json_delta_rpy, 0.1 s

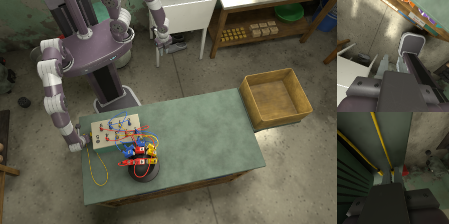R 362 -306 25, -48 13 -87, -26 -97 0, 11. L 212 369 251, 0 -1 -100, -1 -100 1, 26. Base. Camera 1028 -110 1446, -34 22 -91, 53 85 1

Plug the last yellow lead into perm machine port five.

{"right": {"position": {"x": 0.8, "y": 1.0, "z": 19.0}, "rotation": {"roll": -0.9, "pitch": -1.4, "yaw": 2.5}, "grip": 0.00}}
